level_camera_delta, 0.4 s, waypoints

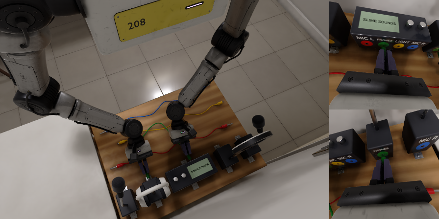R -75 860 126, 30 53 -79, -93 0 -36, 5. L 92 859 200, 27 53 -80, -95 0 -32, 5. Base. Camera 910, 0 91 41, 100 0 0

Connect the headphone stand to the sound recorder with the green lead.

R504498491499500500495 L504498490499501500495 B500500500
